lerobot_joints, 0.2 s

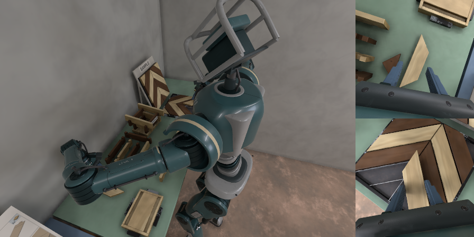R joints 67 82 -102 76 -46 45 -94, 418 -500 56, 32 40 -86, 87 -48 10, 47. L joints 77 54 -97 73 -80 86 -142, 452 364 90, -31 -12 -94, -35 94 0, 55. Torso joints 455. Base. Camera -122 536 837, 43 -63 -64, -83 -55 -2
{"right_j1.pos": 67.2, "right_j2.pos": 81.7, "right_j3.pos": -101.9, "right_j4.pos": 76.1, "right_j5.pos": -46.2, "right_j6.pos": 45.3, "right_j7.pos": -94.3, "right_grip.pos": 43, "left_j1.pos": 77.1, "left_j2.pos": 53.9, "left_j3.pos": -96.9, "left_j4.pos": 73.1, "left_j5.pos": -79.8, "left_j6.pos": 86.2, "left_j7.pos": -142.1, "left_grip.pos": 50, "t1.pos": 455.1, "forward.pos": 0.0, "left.pos": 0.0, "turn_left.pos": 0.0}

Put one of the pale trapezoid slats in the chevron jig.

{"right_j1.pos": 67.2, "right_j2.pos": 81.8, "right_j3.pos": -101.9, "right_j4.pos": 76.1, "right_j5.pos": -46.2, "right_j6.pos": 45.3, "right_j7.pos": -94.3, "right_grip.pos": 35, "left_j1.pos": 76.5, "left_j2.pos": 52.9, "left_j3.pos": -97.3, "left_j4.pos": 70.2, "left_j5.pos": -81.4, "left_j6.pos": 87.3, "left_j7.pos": -151.6, "left_grip.pos": 50, "t1.pos": 455.1, "forward.pos": 0.1, "left.pos": -0.2, "turn_left.pos": 0.0}
